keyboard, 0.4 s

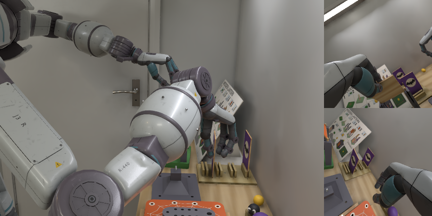R 174 395 928, 0 100 0, 87 0 50, 18, tips 21 39 153, 30 77 155, 6 77 155. L 42 269 1304, 50 86 -7, -86 50 10, 0, tips 21 -45 153, 30 -64 154, 6 -65 155. Base. Camera 1414, 1 27 96, 100 -2 0

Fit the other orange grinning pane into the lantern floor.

L> d33 r10 s5 i2 j13
